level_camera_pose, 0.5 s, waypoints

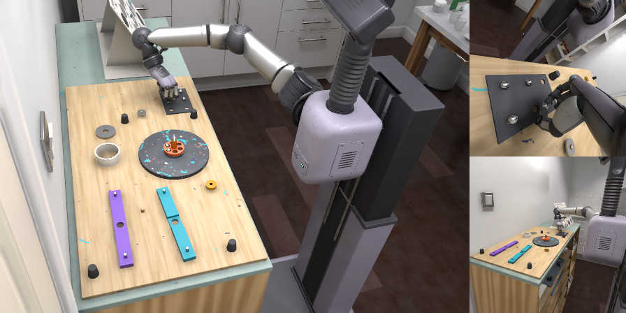R -135 867 1203, 0 100 0, 75 0 -66, 3, tips 14 27 90, 15 49 92, 6 37 55, -8 35 49. Base. Camera 898, 6 67 74, 100 -9 0
R466717551500600500575500434003t500500500i500500500m500500500r500500500 B500500500

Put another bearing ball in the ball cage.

R472704522500600500599500486000t500503499i501497498
